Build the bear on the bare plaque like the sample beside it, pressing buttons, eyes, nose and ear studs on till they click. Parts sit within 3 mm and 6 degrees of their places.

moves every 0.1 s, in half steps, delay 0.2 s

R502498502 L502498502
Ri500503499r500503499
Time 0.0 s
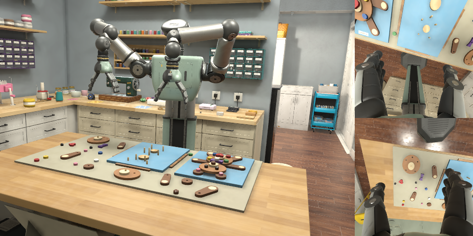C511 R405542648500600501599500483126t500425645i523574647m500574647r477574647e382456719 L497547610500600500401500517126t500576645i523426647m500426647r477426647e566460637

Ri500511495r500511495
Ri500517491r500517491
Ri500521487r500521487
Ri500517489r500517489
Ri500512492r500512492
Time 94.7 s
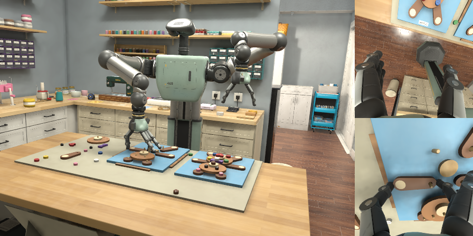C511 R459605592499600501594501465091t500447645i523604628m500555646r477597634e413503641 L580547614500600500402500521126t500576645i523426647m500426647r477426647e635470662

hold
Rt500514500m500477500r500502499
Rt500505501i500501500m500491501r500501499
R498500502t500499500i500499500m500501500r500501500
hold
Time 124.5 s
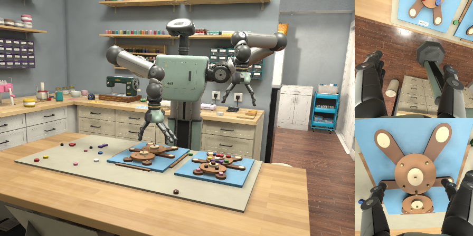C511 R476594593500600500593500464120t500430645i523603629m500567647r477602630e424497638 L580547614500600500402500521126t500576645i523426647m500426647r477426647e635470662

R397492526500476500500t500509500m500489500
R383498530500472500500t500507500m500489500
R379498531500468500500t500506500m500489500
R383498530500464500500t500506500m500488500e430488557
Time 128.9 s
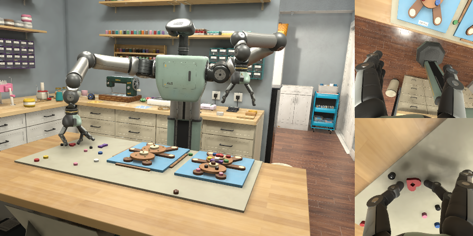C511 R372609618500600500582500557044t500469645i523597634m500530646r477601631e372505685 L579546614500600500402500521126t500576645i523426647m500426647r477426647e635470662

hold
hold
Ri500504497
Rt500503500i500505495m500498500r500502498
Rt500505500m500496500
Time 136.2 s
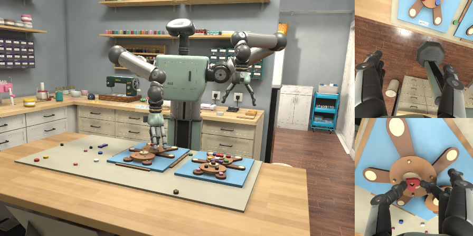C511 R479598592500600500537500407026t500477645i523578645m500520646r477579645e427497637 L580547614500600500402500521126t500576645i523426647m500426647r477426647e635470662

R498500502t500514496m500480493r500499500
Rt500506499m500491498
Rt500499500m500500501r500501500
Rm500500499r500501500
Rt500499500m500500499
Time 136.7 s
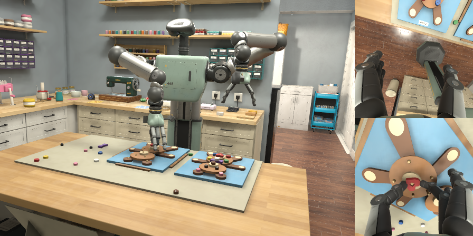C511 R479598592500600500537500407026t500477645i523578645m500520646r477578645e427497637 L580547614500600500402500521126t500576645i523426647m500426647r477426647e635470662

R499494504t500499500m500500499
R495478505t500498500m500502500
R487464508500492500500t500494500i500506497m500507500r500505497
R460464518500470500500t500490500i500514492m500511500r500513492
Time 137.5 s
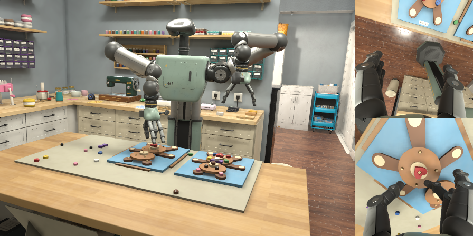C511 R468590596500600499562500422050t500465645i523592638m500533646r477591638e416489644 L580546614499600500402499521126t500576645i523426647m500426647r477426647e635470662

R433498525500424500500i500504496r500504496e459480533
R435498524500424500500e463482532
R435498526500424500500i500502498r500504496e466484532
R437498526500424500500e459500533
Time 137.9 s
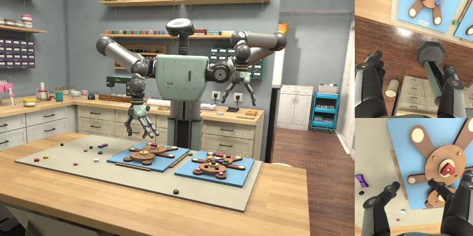C511 R455590601500600500592500461062t500459645i523601631m500539646r477598634e408485650 L580546614500600500402500521126t500576645i523426647m500426647r477426647e635470662

R437498524498424500500e453512534
R435500524498424502500e453518534
R435500524500424502500e457514535
R433500527500424502500r500504497e456518539
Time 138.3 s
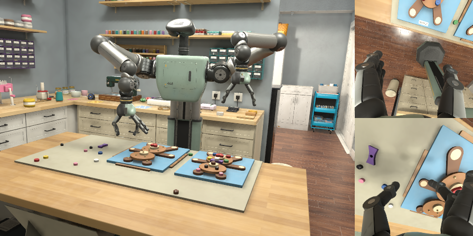C511 R441590606501600500598499518063t500459645i523603629m500539646r477597634e398484658 L580547614499600500402499521126t500576645i523426647m500426647r477426647e635470662

R429500527498424500500
R422510530500426500500
R420520531500430502500r500504496e458528543
R435536524498452502500
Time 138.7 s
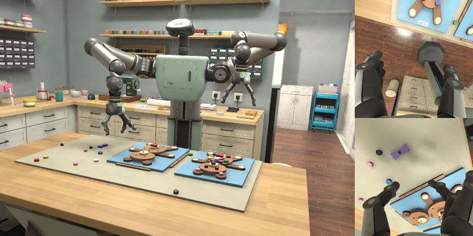C511 R426590611500600500573500569063t500459645i523603629m500539646r477598633e387487667 L580547614500600500402500521126t500576645i523426647m500426647r477426647e635470662

R454550517500474500500r500504497e476538518
R477546510500490500500e488540502
R494538503e495532495
R502520502r500501499e501518492
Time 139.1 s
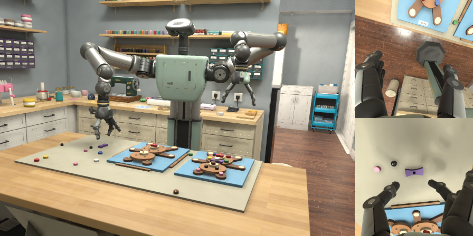C511 R412598616500600500542500591063t500459645i523603629m500539646r477599632e380494675 L579546614500600500402500521126t500576645i523426647m500426647r477426647e635470662

hold
hold
hold
hold
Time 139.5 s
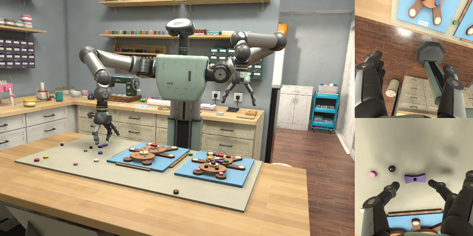C511 R411603616500600500541500591063t500459645i523603629m500539646r477603629e379499675 L580546614500600500402500521126t500576645i523426647m500426647r477426647e635470662

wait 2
R502498500
hold
R502498502
hold
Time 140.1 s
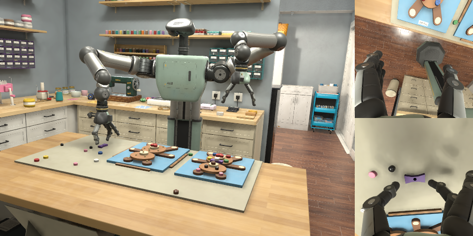C511 R411603616500600500542500591063t500459645i523603629m500539646r477602629e379499675 L580547614500600500402500521126t500576645i523426647m500426647r477426647e635470662

hold
R501506506500498500500
R501512508
R501516506
R500518502
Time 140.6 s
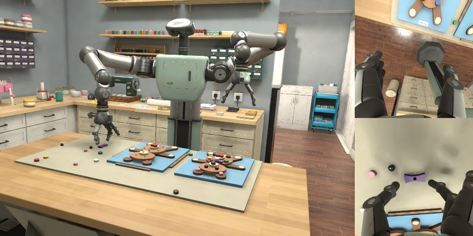C511 R411604616500600500541500591063t500459645i523603629m500539646r477602629e379499674 L580546614500600500402500521126t500576645i523426647m500426647r477426647e635470662

R500516502
R500512502
R500508502
R498504502
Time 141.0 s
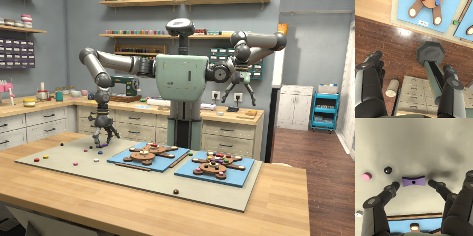C511 R411608617500600500541500591063t500459645i523603629m500539646r477602629e379501674 L580546614500600500402500521126t500576645i523426647m500426647r477426647e635470662

hold
Rm500501501
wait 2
Rt500503500m500497500
R501502504t500505500m500495500
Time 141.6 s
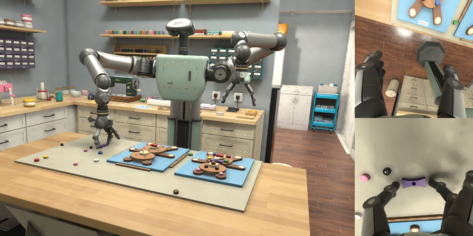C511 R411609617500600500541500591063t500459645i523603629m500540646r477602629e379501673 L580547614500600500402500521126t500576645i523426647m500426647r477426647e635470662

hold
Rt500505500m500495500
Rt500505500
Rt500505500m500495500
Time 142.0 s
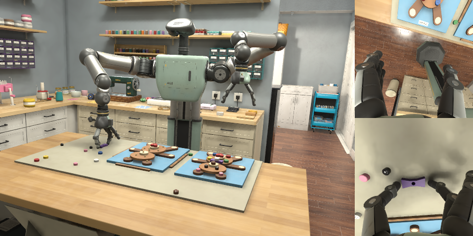C511 R412609617500600500541500591059t500462645i523603629m500538646r477602629e379501673 L580546614500600500402500521126t500576645i523426647m500426647r477426647e635470662

Rt500505500
Rt500505499
Rt500506499m500495500
hold
Rt500505500
Rt500504500m500495500
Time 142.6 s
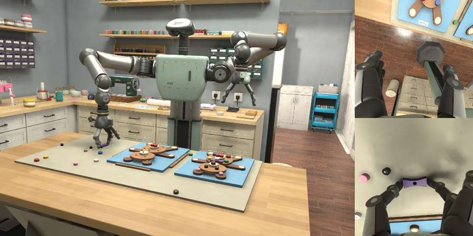C511 R412609617500600500541500591052t500468645i523603629m500537646r477602629e379501673 L580547614500600500402500521126t500576645i523426647m500426647r477426647e635470662

Rt500500501m500499500
Rt500505499i500498502m500489499r500498502
Rt500511497i500494505m500479496r500494505
Rt500516495m500473493
Ri500494505m500475494r500494505
R498498500t500516496i500494505m500474494r500494505
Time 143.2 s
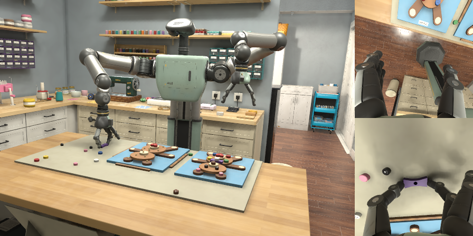C511 R412609617500600500541500591048t500470645i523601631m500536646r477601631e379501673 L580546614500600500402500521126t500576645i523426647m500426647r477426647e635470662

R498486502i500494505r500494505
R500470502i500493505r500493505
R508450499500502500500
R521432491500506500500
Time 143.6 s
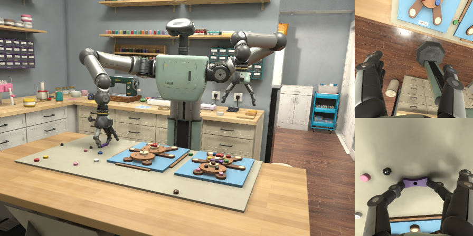C511 R411608617500600500541500591046t500471644i523594636m500534646r477594637e379501674 L580547614500600500402500521126t500576645i523426647m500426647r477426647e635470662

R547432475500520500500i500497502m500475494r500498501e528462471
R574452458500542500500i500496502r500498501
R591472447500558500500r500497502
R597488444502568500500r500496502
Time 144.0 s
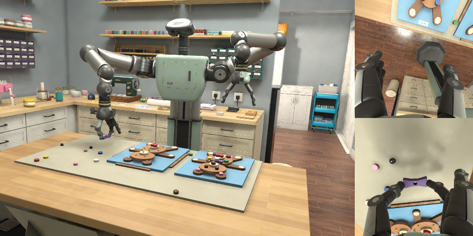C511 R416595614501600500547500588046t500471645i523589640m500534646r477588640e381495672 L579546614500600500402500521126t500576645i523426647m500426647r477426647e635470662

R595496447502572500500i500496502
R590498452500572500500e568508433
R586498452500574498500i500496502r500498501e576494440
R584498453500572498500i500497501r500497501e580498443
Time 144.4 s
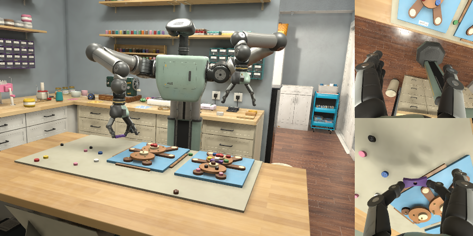C511 R437592602500600501583500556046t500471645i523584642m500534646r477584643e394495657 L580547614500600500402500521126t500576645i523426647m500426647r477426647e635470662

R587498450498572500500e582512445
R587500450500568500500i500497501r500497501e589506450
R580504453500558500500r500497501e589504458
R569504461498546500500
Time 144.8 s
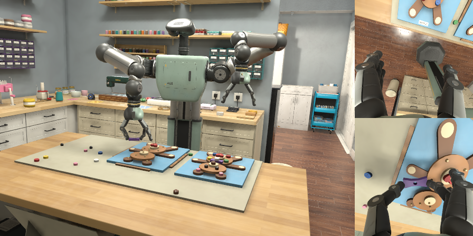C511 R456592591500600500600500505046t500471645i523580644m500534646r477581644e411495644 L580547614500600500402500521126t500576645i523426647m500426647r477426647e635470662

R551508474498534498500
R530514483498522498500
R513516492500512500500
R504508499500504500500
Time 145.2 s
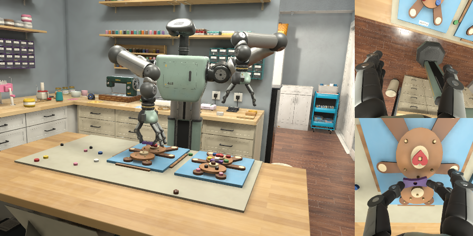C511 R472593582500600500595500469046t500471645i523578645m500534646r477578645e428497637 L580547614499600500402499521126t500576645i523426647m500426647r477426647e635470662

R498500502
hold
hold
hold
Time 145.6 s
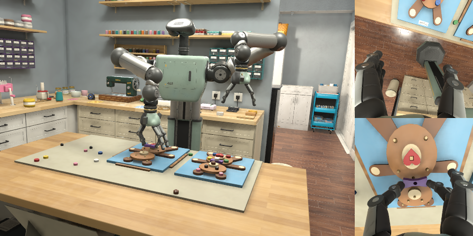C511 R473596580500600500593501463046t500471645i523578645m500534646r477578645e430499636 L580547614500600500402500521126t500576645i523426647m500426647r477426647e635470662

hold
R496498503
hold
hold
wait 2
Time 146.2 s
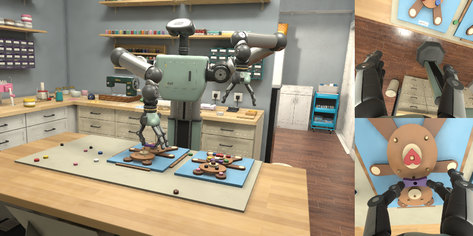C511 R473595580500600500593500464046t500471645i523578645m500534646r477578645e430499636 L580547614500600500402500521126t500576645i523426647m500426647r477426647e635470662

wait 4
R497500505
R494502503496502501500
R492502503
R494502503
R498504502
R498506502
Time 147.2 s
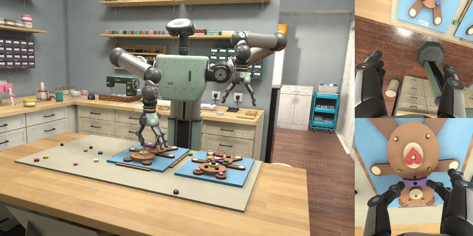C511 R472596581499600499593500463046t500471645i523578645m500534646r477578645e428500636 L580547614500600500402500521126t500576645i523426647m500426647r477426647e635470662

R499508504
R499508504
R498508502
R498508502
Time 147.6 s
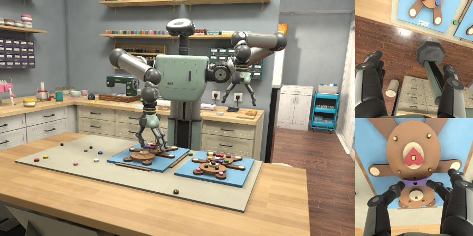C511 R472598581499600499593500463046t500471645i523578645m500534646r477578645e429500636 L580547614500600500402500521126t500576645i523426647m500426647r477426647e635470662

R498508502
R498508502
R498506502
hold
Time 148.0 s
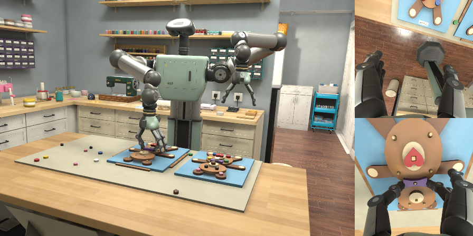C511 R472600580499600499593500463046t500471645i523578645m500534646r477578645e429502636 L580547614500600500402500521126t500576645i523426647m500426647r477426647e635470662

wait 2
Rt500509498m500486498
R499500504t500501500m500499500
Rt500499500m500501500
hold
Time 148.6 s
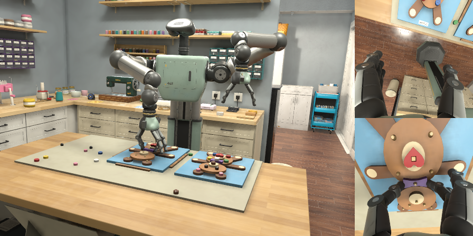C511 R472601580499600499593500463047t500471645i523578645m500535646r477578645e429502636 L580547614500600500402500521126t500576645i523426647m500426647r477426647e635470662

R498498502t500499500
R498494502t500498500m500500499
R498482502t500495500m500503500
R498470502t500489500i500512494m500506500r500511494
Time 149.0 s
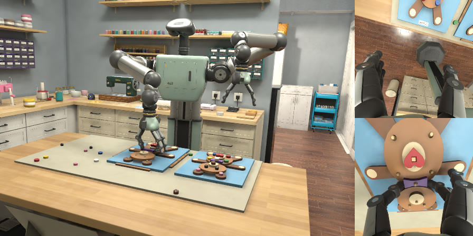C511 R472601581499600499593500463051t500469645i523578645m500537646r477578645e429502636 L580547614500600500402500521126t500576645i523426647m500426647r477426647e635470662

R499456504t500491500i500517491m500505500r500514492
R499446504502500500500t500494500i500519488m500501500r500518490e509458507
R500448502t500498500r500515490e513452508
R500456502502500498500i500508493m500497500r500511492e511462506
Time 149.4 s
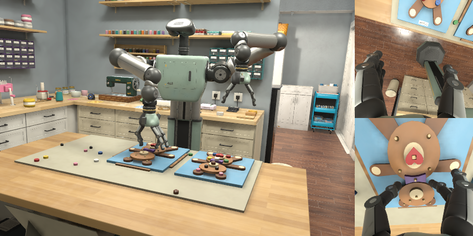C511 R472595581499600499593500463062t500462645i523587641m500541646r477586641e428499636 L580547614500600500402500521126t500576645i523426647m500426647r477426647e635470662

R498476502r500506495e506486501
hold
R496500503
Ri500503498r500501499
